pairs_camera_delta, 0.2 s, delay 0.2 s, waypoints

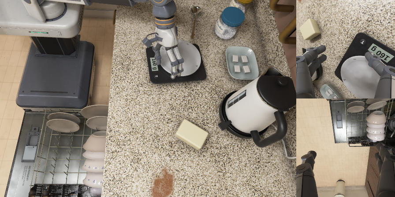R -593 73 667, -8 40 91, 100 4 7, 126, tips 0 -75 146, 12 74 147, -12 74 147. L 64 -109 771, 9 76 64, -52 -51 68, 86, tips 0 52 146, 12 -51 146, -12 -51 147. Camera 1660, 7 -40 -91

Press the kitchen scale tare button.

R: position x=+0 y=+0 z=+0 rotation rx=+0.0 ry=+0.1 rz=+0.0 | L: position x=-5 y=+34 z=+6 rotation rx=+0.0 ry=-1.1 rz=-3.0 grip=+1 thumb thumb_x=+0 thumb_y=+0 thumb_z=+0 index index_x=+0 index_y=+0 index_z=+0 middle middle_x=+0 middle_y=-1 middle_z=+0
